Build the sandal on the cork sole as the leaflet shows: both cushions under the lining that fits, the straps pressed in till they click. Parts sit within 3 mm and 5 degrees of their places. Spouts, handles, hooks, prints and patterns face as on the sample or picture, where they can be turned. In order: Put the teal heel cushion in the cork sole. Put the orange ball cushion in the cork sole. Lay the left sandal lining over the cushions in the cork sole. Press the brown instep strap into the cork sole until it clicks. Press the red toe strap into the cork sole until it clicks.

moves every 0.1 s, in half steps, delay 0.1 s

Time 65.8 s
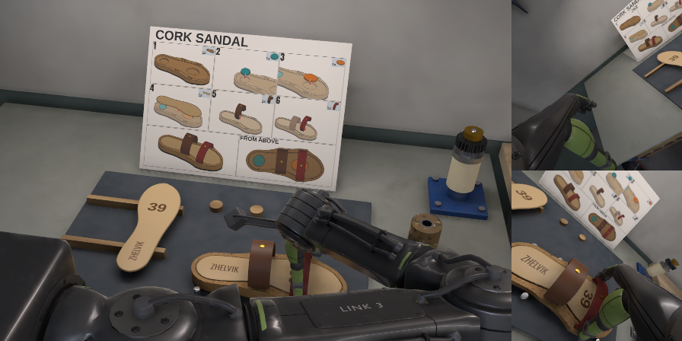C536 R518682434503600501517499599093t514491624i523599626m506599626r490543556l478542551e554614348 L353629448501600501484501401096t515512623i521394624m504394625r487393622l472396602e295585370

R500528497
R503532498t503550500i499478502
R503534498
hold
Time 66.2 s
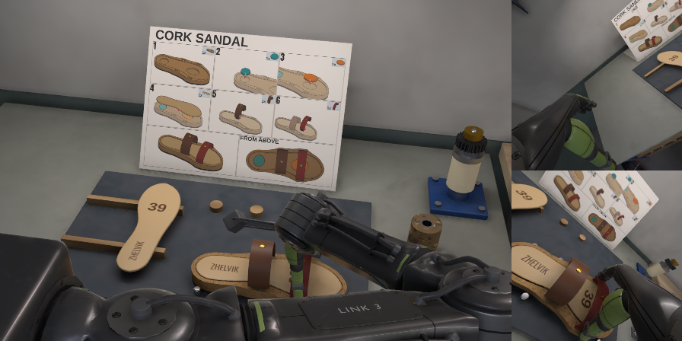C536 R517683434503600501517498599093t512491624i523599626m506599626r490543556l478542551e554614348 L353628447501600501484501401096t515512623i521394624m504394625r487393622l472396602e294585370

hold
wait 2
R503528498
R503522498
R503512498
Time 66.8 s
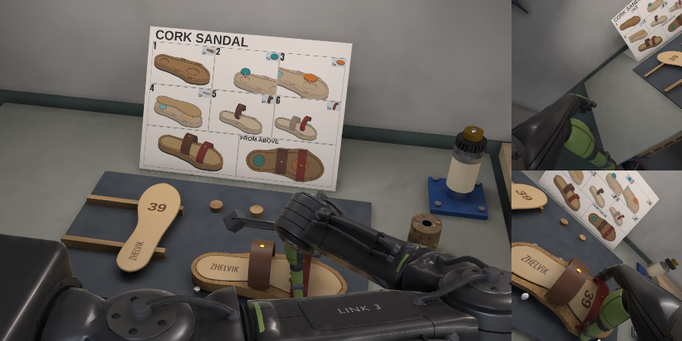C536 R517683434503600501517499599093t512491624i523599626m506599626r490543556l478542551e554614348 L353629448501600501484501401096t515512623i521394624m504394625r487393622l472396602e295585370

R502502496
R503496498
R502494499
R500494500
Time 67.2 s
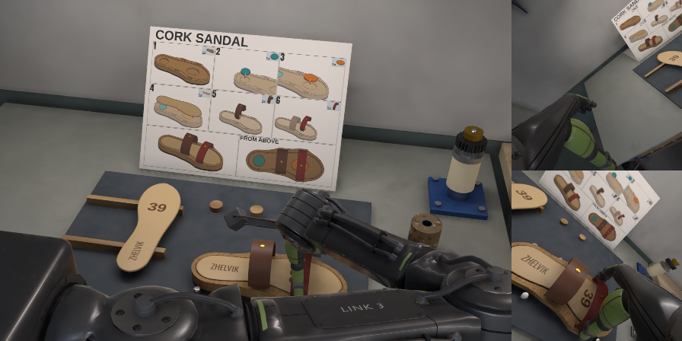C536 R518682434503600500517500599092t513492624i523599626m507600626r490543556l478542551e554614347 L354629448501600501484501401096t515512623i521394624m504394625r487393622l472396602e294585370

R499494498
hold
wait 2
R500498500t501524503i499488502m499489500
R499500498t499500500i500499500m500499500
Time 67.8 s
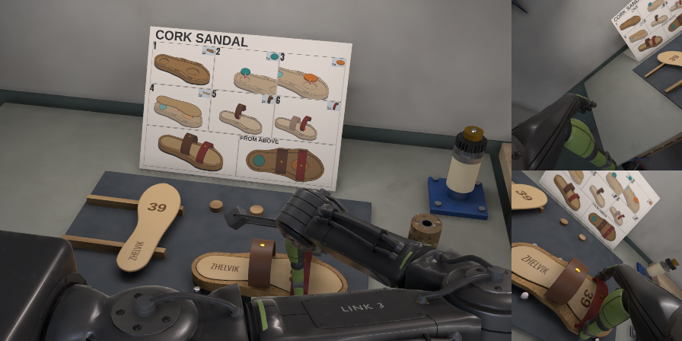C536 R518682434503600500517500599093t513492624i523600626m507600626r490543556l478542551e554614347 L354629448501600501484501401096t515512623i521394624m504394625r487393622l472396602e295585370

R500500497t500498499i500502500m500502500
Rt500497499i500504499m500504500
hold
hold
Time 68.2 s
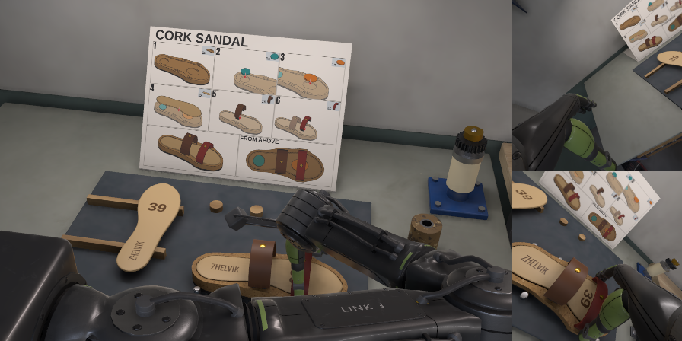C536 R518682434503600500517500599096t513489623i523602626m507604626r490543556l478542551e554614347 L354629448501600501484501401096t515512623i521394624m504394625r487393622l472396602e295585370

R499500498
R499496498i500503499
R500486497
R500468497i500504499
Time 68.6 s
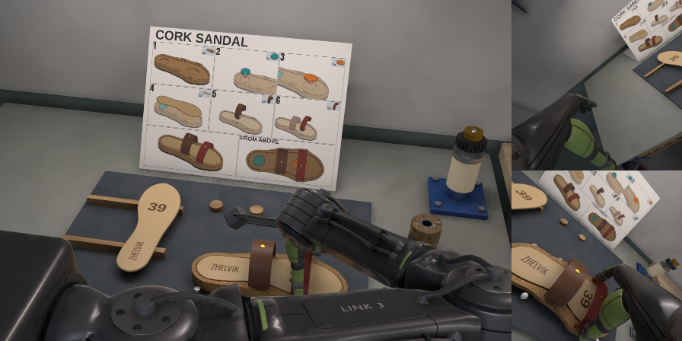C536 R518681434503600500517500599096t513488623i523602626m507604626r490543556l478542551e554614347 L354629448501600501484501401096t515512623i521394624m504394625r487393622l472396602e294585370

R499446498t501500500r500499502l500499501
R499432498m500501500r500500504l501498505
R499424498t501500500r500499504l500499504
R498422494m500502499l501498504
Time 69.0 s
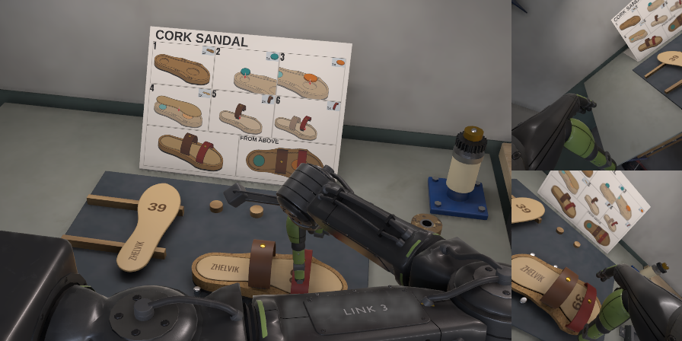C536 R518668434503600500517500599096t514488623i523605624m507605626r490543560l478540555e555611345 L354629448501600501484501401096t515512623i521394624m504394625r487393622l472396602e295585370

R497424482r500497504l501498503
R494432467r500498504l501499503
R491444453t501499500
R490460448r500500502
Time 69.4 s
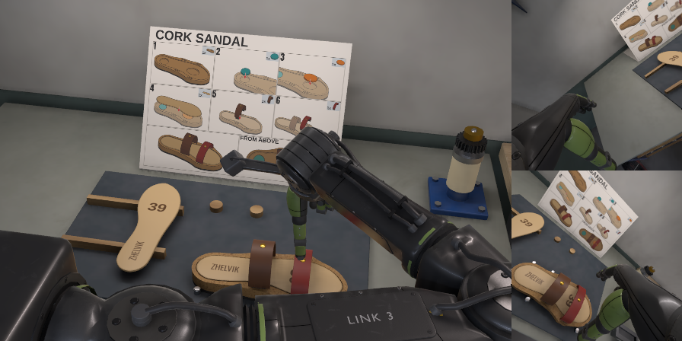C536 R517653427504600500517499599096t514488623i523605624m507607625r490540564l479539558e555608339 L354629448501600501484501401096t515512623i521394624m504394625r487393622l472396602e295585370

R493476459t501500500r500500502l500500501
R495486476
R498494490
hold
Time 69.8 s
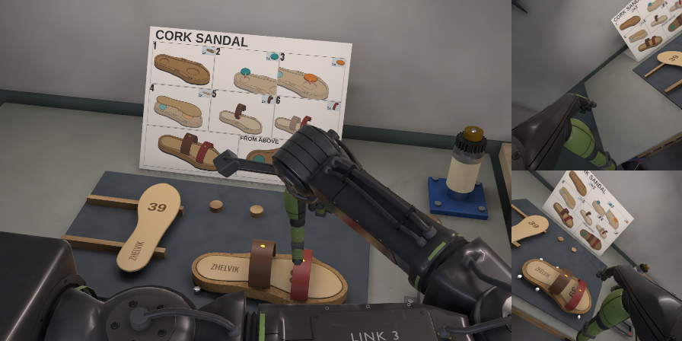C536 R516650421504600500517500599096t515488623i523605624m507607625r490540566l479539559e555608335 L354629448501600501484501401096t515512623i521394624m504394625r487393622l472396602e295585370

R500500500
hold
hold
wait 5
R500498500501500502500
